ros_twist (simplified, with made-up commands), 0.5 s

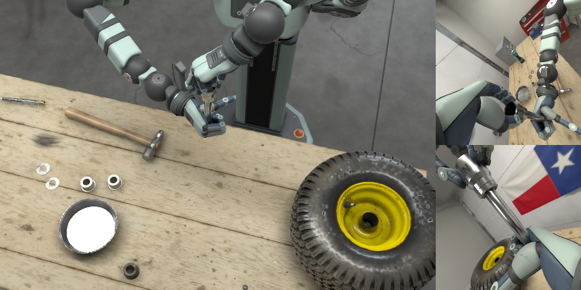R 501 31 300, -26 96 -5, 96 26 -1, 46, tips 6 -25 96, 17 34 55, 5 34 54, -8 29 52. L 512 -22 433, 1 -5 -100, -48 87 -5, 25, tips 13 -20 104, 20 -56 105, 5 -59 105, -8 -34 49. Camera 1081 174 1271, -46 -14 -88, -27 96 -2

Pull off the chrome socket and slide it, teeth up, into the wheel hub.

right_twist: {linear: {x: 0.000, y: 0.000, z: 0.000}, angular: {x: 0.00, y: 0.00, z: 0.00}}
right_gripper: {position: 0.047}
right_thumb: {thumb_x: 0.000, thumb_y: 0.000, thumb_z: 0.000}
right_index: {index_x: 0.000, index_y: 0.000, index_z: 0.000}
right_middle: {middle_x: 0.000, middle_y: 0.000, middle_z: 0.000}
right_ring: {ring_x: 0.000, ring_y: 0.000, ring_z: 0.000}
left_twist: {linear: {x: -0.001, y: 0.002, z: 0.029}, angular: {x: 0.00, y: 0.00, z: 0.00}}
left_gripper: {position: 0.010}
left_thumb: {thumb_x: 0.002, thumb_y: -0.019, thumb_z: -0.012}
left_index: {index_x: -0.001, index_y: 0.010, index_z: -0.003}
left_middle: {middle_x: -0.001, middle_y: 0.010, middle_z: -0.004}
left_ring: {ring_x: 0.000, ring_y: -0.002, ring_z: -0.003}
